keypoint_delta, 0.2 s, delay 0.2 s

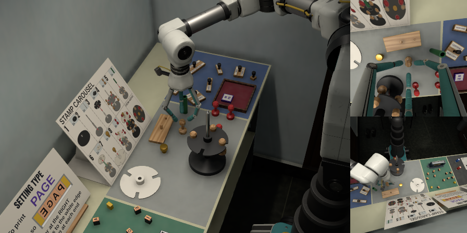R -20 1059 1082, 0 100 0, 85 0 53, 38, tips 0 -25 199, 22 12 200, -22 13 199. Base. Camera 1140, -3 70 71, 100 4 0

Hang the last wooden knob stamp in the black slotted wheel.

R498523499517500511485500491t500506499i492495498m508496499 B500500500
